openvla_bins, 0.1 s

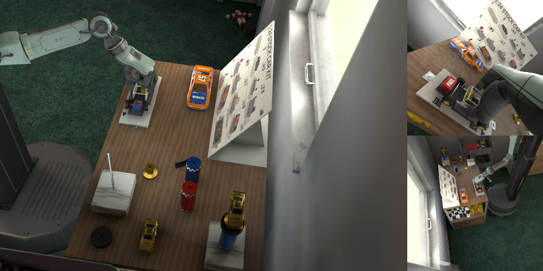R -215 -167 1427, -9 73 67, 99 15 -2, 26, tips 20 25 149, 20 85 150, 8 54 76, -13 51 67. Camera 1850, 9 -63 -77

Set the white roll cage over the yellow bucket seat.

128 129 128 132 128 129 24 128 128 128 128 128 128 128 128 128 128 128 128
